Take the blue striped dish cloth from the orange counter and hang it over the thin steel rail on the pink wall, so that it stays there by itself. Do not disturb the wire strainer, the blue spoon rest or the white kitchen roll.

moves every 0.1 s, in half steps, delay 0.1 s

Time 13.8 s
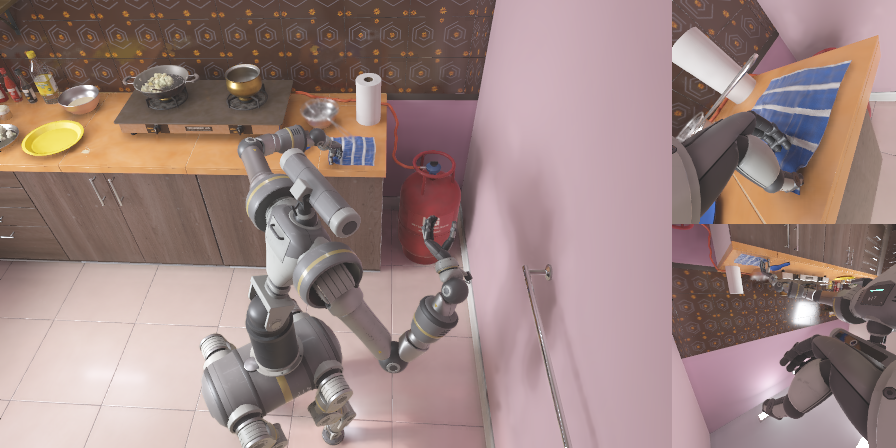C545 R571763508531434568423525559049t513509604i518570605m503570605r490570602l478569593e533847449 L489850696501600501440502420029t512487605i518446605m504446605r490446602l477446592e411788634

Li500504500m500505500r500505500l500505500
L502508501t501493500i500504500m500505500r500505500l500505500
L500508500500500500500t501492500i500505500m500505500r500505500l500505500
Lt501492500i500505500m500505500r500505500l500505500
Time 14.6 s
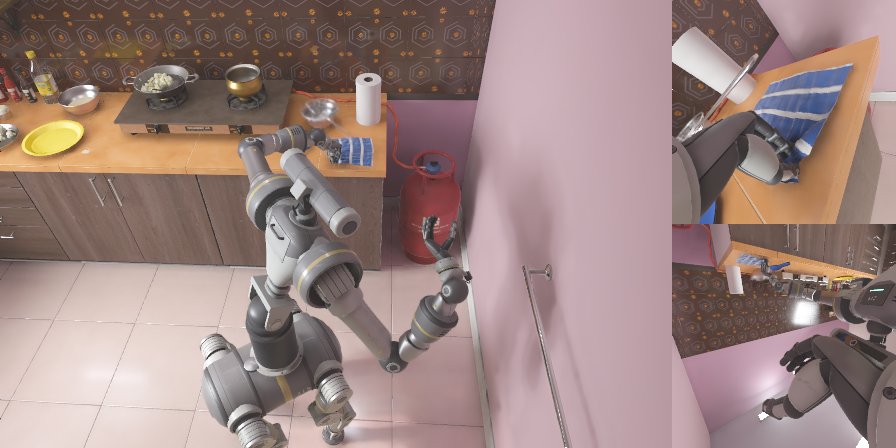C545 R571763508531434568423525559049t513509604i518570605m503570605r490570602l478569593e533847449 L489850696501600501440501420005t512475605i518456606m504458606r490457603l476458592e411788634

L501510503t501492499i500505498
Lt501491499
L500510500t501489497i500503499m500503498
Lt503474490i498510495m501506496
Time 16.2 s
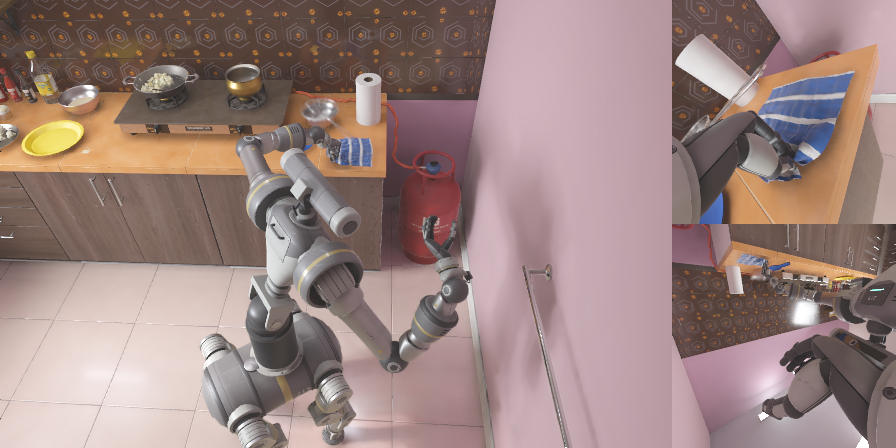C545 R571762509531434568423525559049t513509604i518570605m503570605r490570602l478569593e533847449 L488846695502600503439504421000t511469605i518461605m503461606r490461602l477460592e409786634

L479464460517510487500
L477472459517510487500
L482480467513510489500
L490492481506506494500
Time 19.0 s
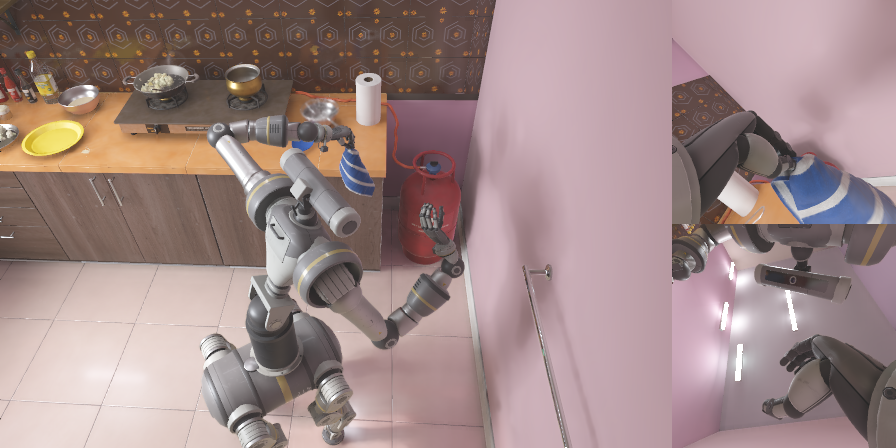C545 R568775537514433573422447466049t513509604i518570605m503570605r490570602l478569593e528854473 L508790641545588517421548462000t512469605i518460605m503461606r490461602l477460592e391762621

R499514530507472525500e501500505 L534448462505506491500
R497512529507472525500e500498507 L532450461505504491500
R497512529506472526500e500498504 L532448461504504493500
R499512530506472526500e500500507 L532448461502504492500
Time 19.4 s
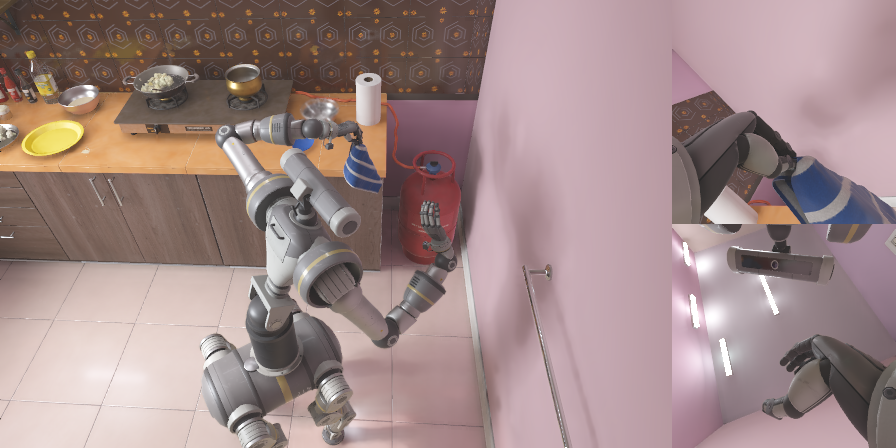C545 R568778543511432572439438451049t513509604i518570605m503570605r490570602l478569593e528854474 L515780634550585518422553466000t512468605i518460605m503461606r490461602l477460592e396766625

R499514530506472526500e502500508 L532450461502506492500
R499514530504472525500e501500510 L532450461504506493500
R497512529505472524500e502498508 L530448460504504493500
R497512529507472525500e501498510 L531450458504504493500
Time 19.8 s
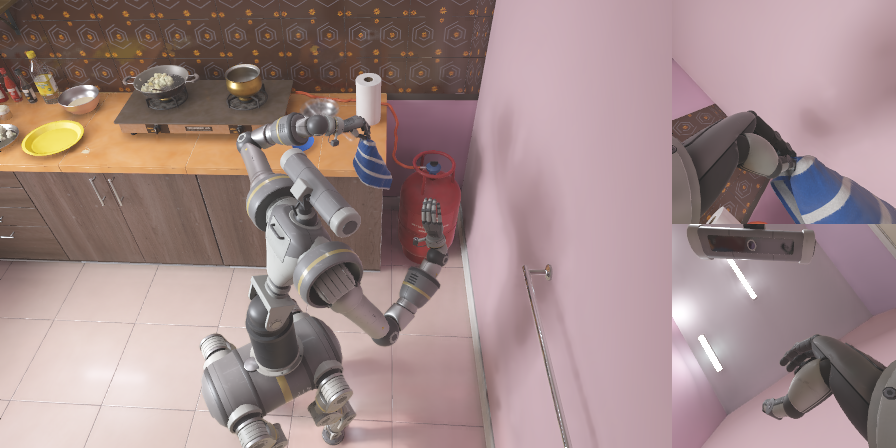C545 R567781549509431572464430438049t513509604i518570605m503570605r490570602l478569593e528854476 L522769625555582518424558470000t512468605i518460605m503461606r490461602l477460592e411781635

R497512529506472526500e502498508 L531450458504504493500
R497512529504472525500e502498508 L531450458503504495500
R497512529504472525500e504496509 L529448459501504494500
R499512530504472525500e496500514 L529448459502502492500
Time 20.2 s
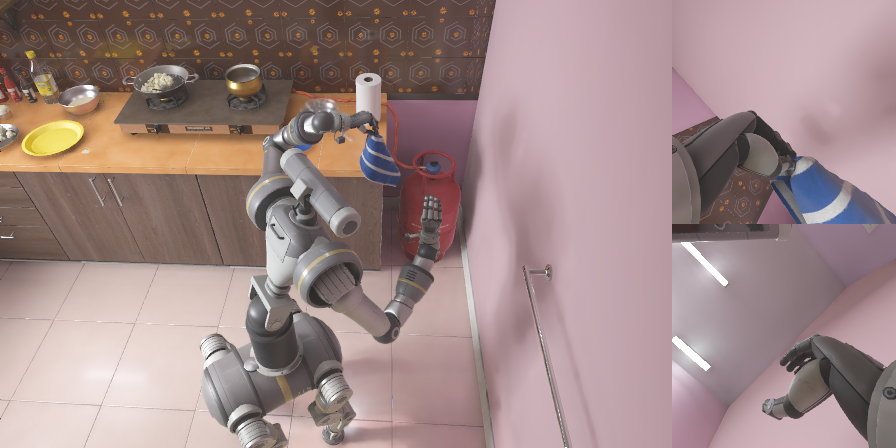C545 R567783555507430571492429431049t513509604i518570605m503570605r490570602l478569593e529854478 L528758616559579518426562474000t512468605i518460605m503461606r490461602l477460592e434789639

R497512529504472525500e488504521 L530450457504502493500
R497514529504472525500e482508522 L531450458504504493500
R499514530503472527500e480508523 L530450457504504493500
R499512530503472527500e481506521 L527450458502504492500
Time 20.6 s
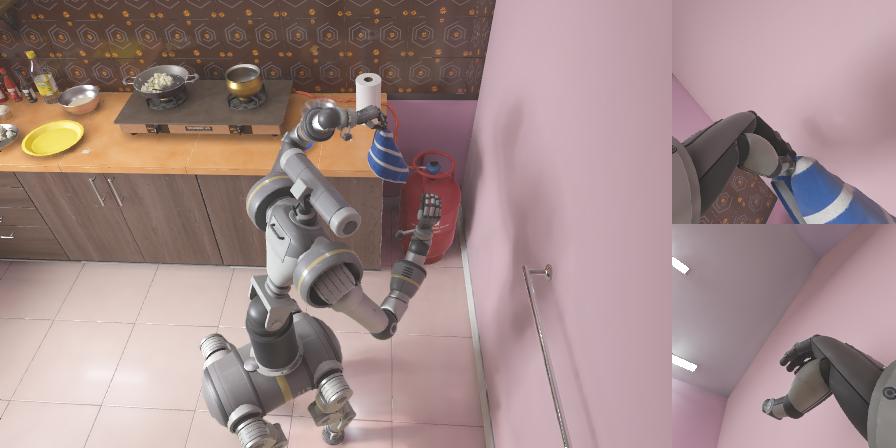C545 R566786561506429570520432430049t513509604i518570605m503570605r490570602l478569593e527854482 L535747607563575519429566477000t512468605i518460605m503461606r490461602l477460592e452785639

R497512529504474525500 L528448456502502492500
R497512529504474525500 L530450457503502495500
R498512527503472527500 L530450457503504495500
R497512529503472527500 L527450458502504492500
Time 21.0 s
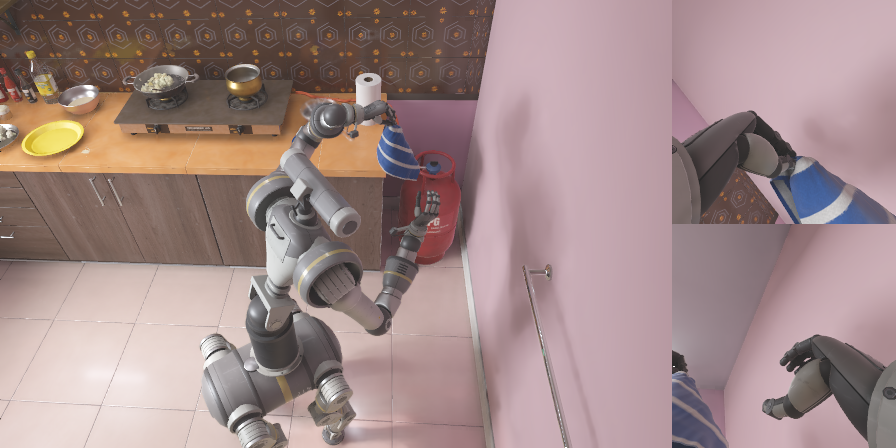C545 R566788568505428569547440435049t513509604i518570605m503570605r490570602l478569593e523855487 L541736598567572519431570480000t512468605i518460605m503461606r490461602l477460592e467777636

R497512529504472525500 L527450458502502492500
R498512527502472524500 L527452458501502494500
R498512524501474522500 L526456459503502495500
R498508520502482517500 L520466470503502495500
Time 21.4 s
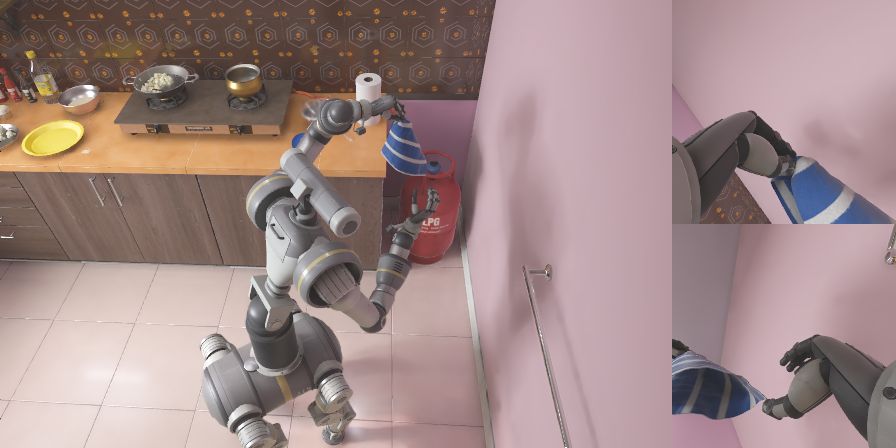C545 R566791574504428569570453446049t513509604i518570605m503570605r490570602l478569593e519856490 L547725589571568519434573482000t512468605i518460605m503461606r490461602l477460592e478768631

R499504513500488512500 L512478484
L504490493
hold
R500500500500500500500
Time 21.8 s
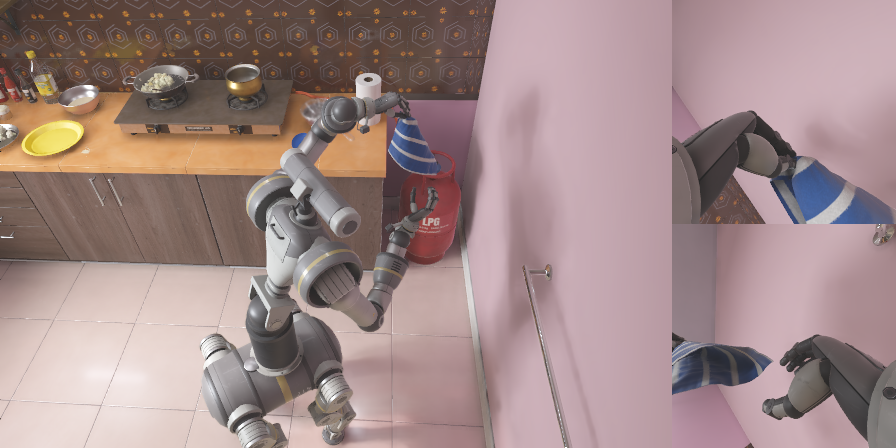C545 R565792576504428569577458452049t513509604i518570605m503570605r490570602l478569593e517857491 L549721585572567519435574483000t512468605i518460605m503461606r490461602l477460592e482764628

hold
hold
hold
L500500500
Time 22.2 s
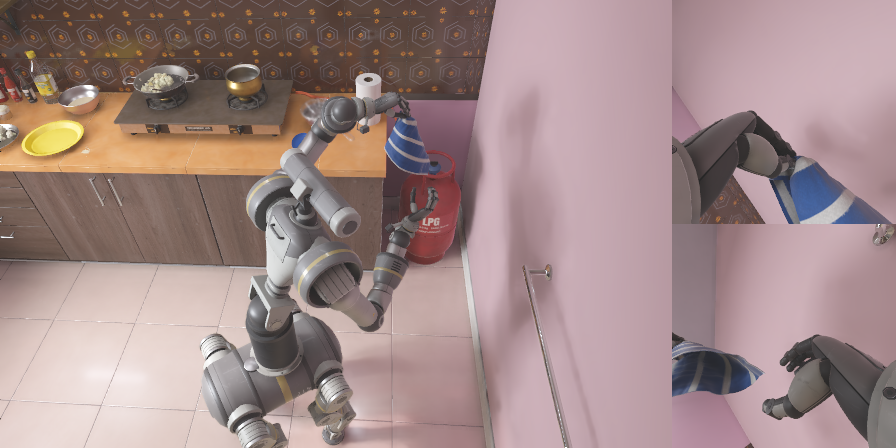C545 R565792576504428569577458452049t513509604i518570605m503570605r490570602l478569593e517857491 L549721585572567519435574483000t512468605i518460605m503461606r490461602l477460592e482764628

E498498
E481486
E452464
E422442
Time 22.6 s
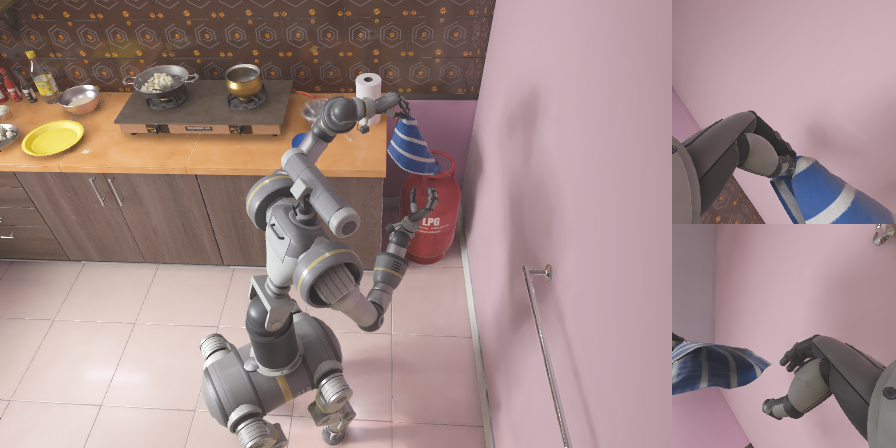C545 R565792576504428569577458452049t513509604i518570605m503570605r490570602l478569593e517857491 L549721585572567519435574483000t512468605i518460605m503461606r490461602l477460592e482764628

E407430
E414436
E441456
hold
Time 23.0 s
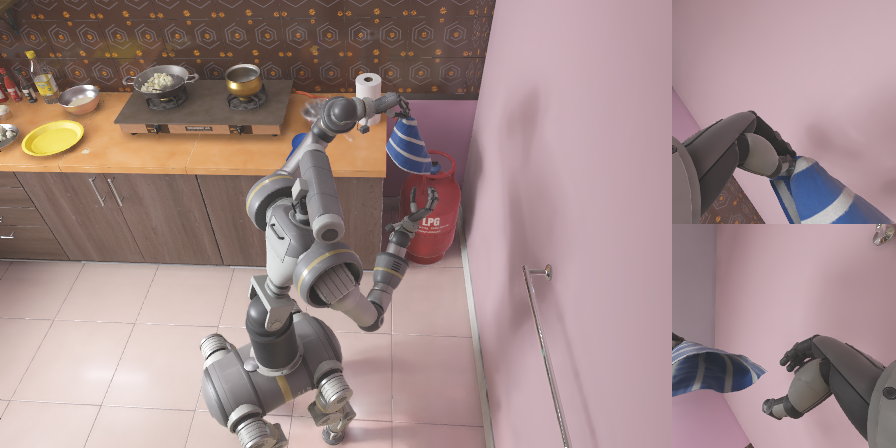C545 R565792576504428569577458452049t513509604i518570605m503570605r490570602l478569593e517857491 L549721585572567519435574483000t512468605i518460605m503461606r490461602l477460592e482764628

hold
hold
hold
hold
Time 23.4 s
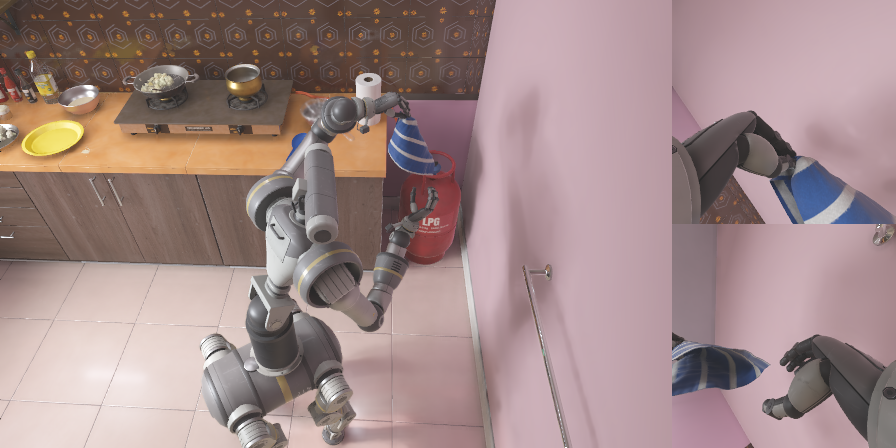C545 R565792576504428569577458452049t513509604i518570605m503570605r490570602l478569593e517857491 L549721585572567519435574483000t512468605i518460605m503461606r490461602l477460592e482764628

hold
hold
hold
hold
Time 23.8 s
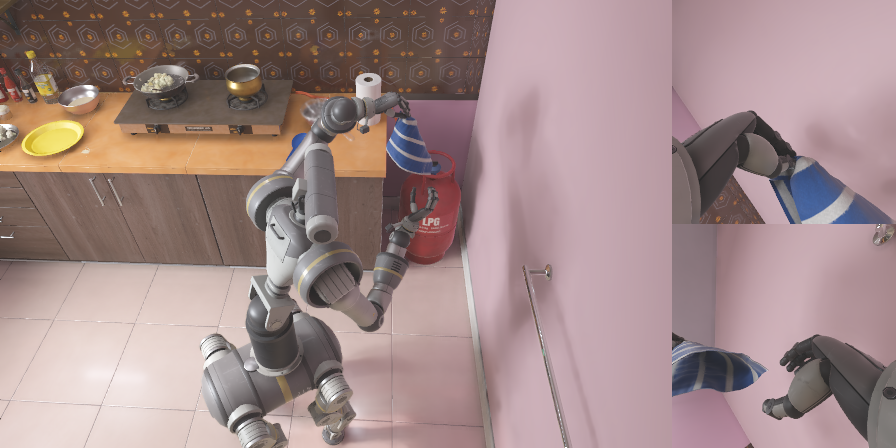C545 R565792576504428569577458452049t513509604i518570605m503570605r490570602l478569593e517857491 L549721585572567519435574483000t512468605i518460605m503461606r490461602l477460592e482764628

hold
hold
hold
hold
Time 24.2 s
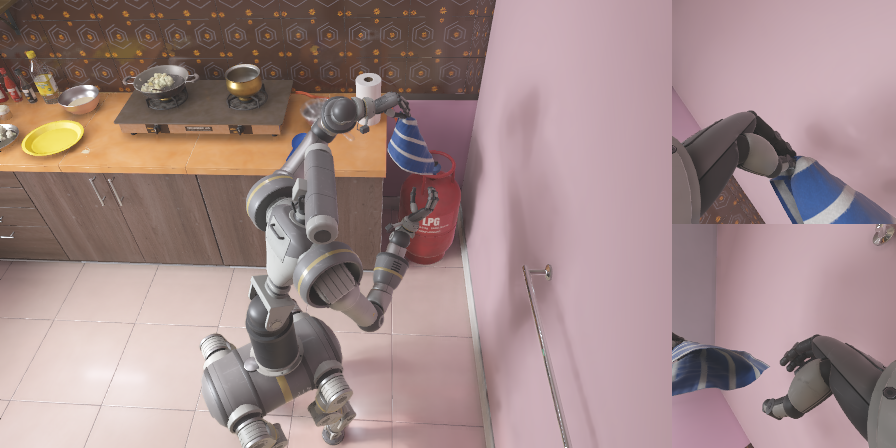C545 R565792576504428569577458452049t513509604i518570605m503570605r490570602l478569593e517857491 L549721585572567519435574483000t512468605i518460605m503461606r490461602l477460592e482764628

hold
hold
hold
hold
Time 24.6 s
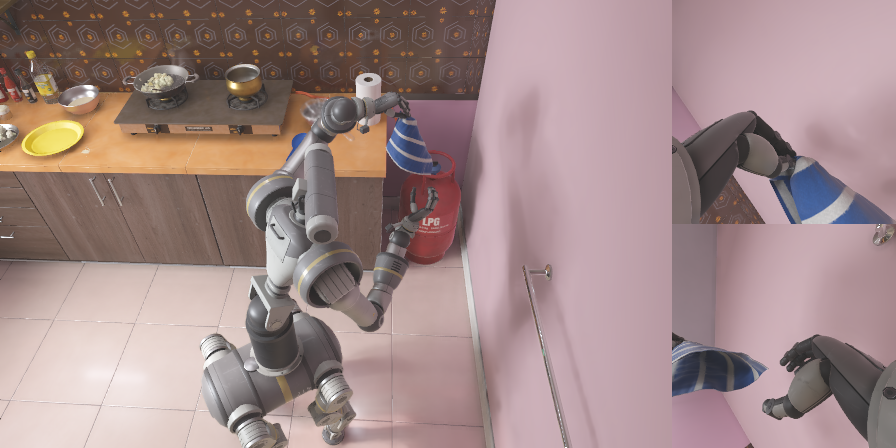C545 R565792576504428569577458452049t513509604i518570605m503570605r490570602l478569593e517857491 L549721585572567519435574483000t512468605i518460605m503461606r490461602l477460592e482764628

hold
hold
hold
hold
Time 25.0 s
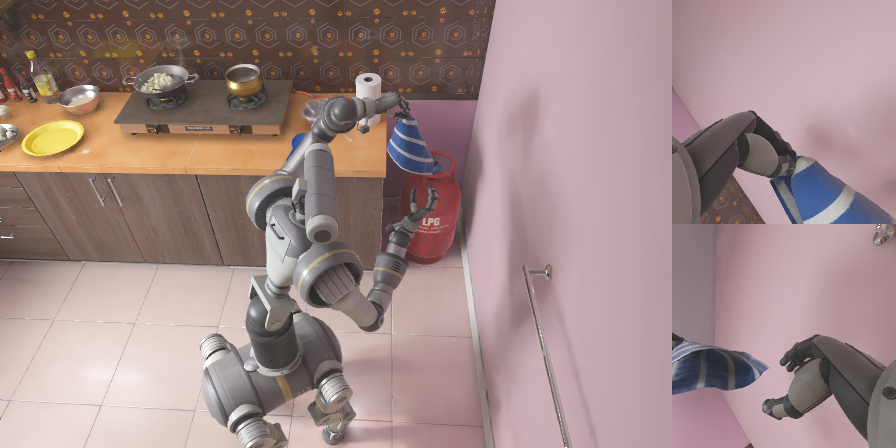C545 R565792576504428569577458452049t513509604i518570605m503570605r490570602l478569593e517857491 L549721585572567519435574483000t512468605i518460605m503461606r490461602l477460592e482764628

hold
hold
hold
hold
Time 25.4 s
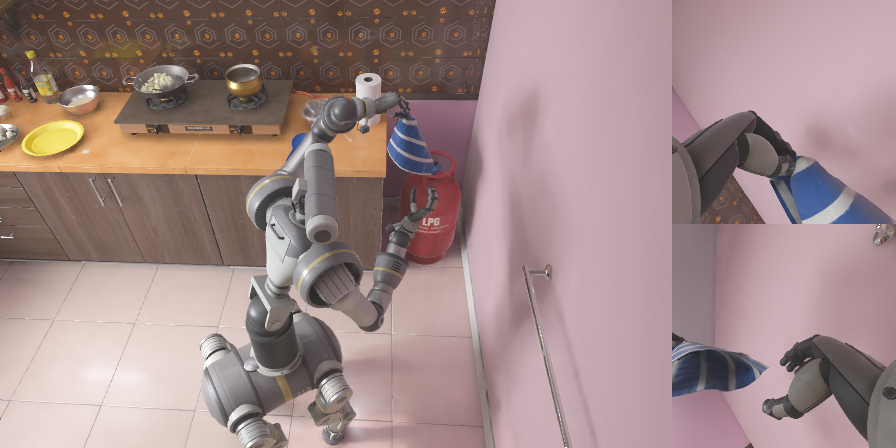C545 R565792576504428569577458452049t513509604i518570605m503570605r490570602l478569593e517857491 L549721585572567519435574483000t512468605i518460605m503461606r490461602l477460592e482764628

hold
hold
hold
hold
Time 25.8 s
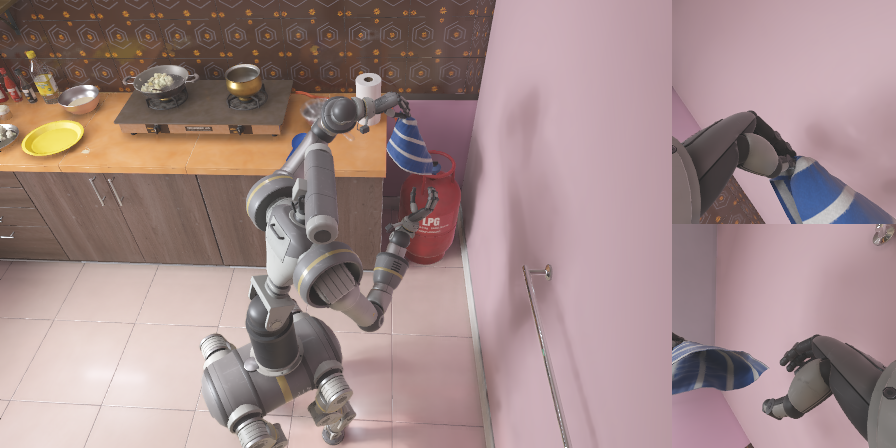C545 R565792576504428569577458452049t513509604i518570605m503570605r490570602l478569593e517857491 L549721585572567519435574483000t512468605i518460605m503461606r490461602l477460592e482764628

R510490501
R520478503
R532464508
R535454510
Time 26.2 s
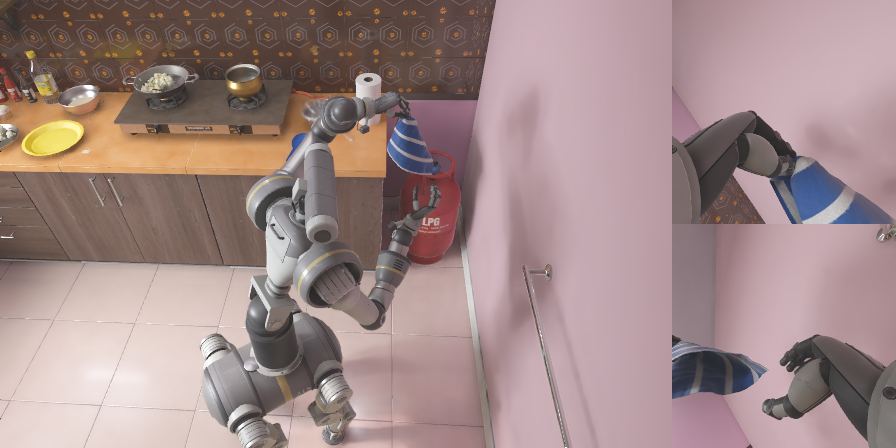C545 R569788577504428569577458452049t513509604i518570605m503570605r490570602l478569593e520855493 L549721585572567519435574483000t512468605i518460605m503461606r490461602l477460592e482764628

R521450511
R503454512e513486523
R491456512e515488517 L500500500
R485460511t500503500i500498500m500498500r500498500l499505498e515488513
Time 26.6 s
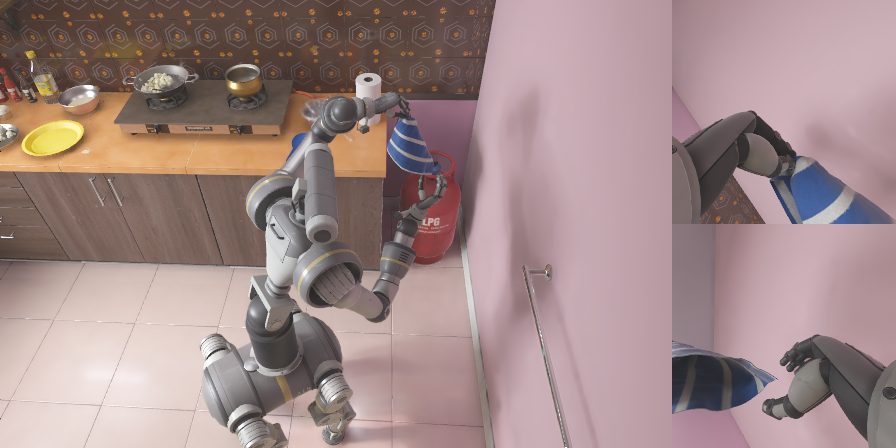C545 R572779579504428569577458452049t513509604i518570605m503570605r490570602l478569593e522852497 L549721585572567519435574483000t512468605i518460605m503461606r490461602l477460592e482764628

R485468509t500506500i500495500m500495500r500495500l499501498e511490511
R488478507i500495500m500495500r500495500l499497499e508492508
R494488504t500505500i500495500m500495500r500495500l500493499e504496506
Rt500504500i500495500m500495500r500495500l500498499e502500504
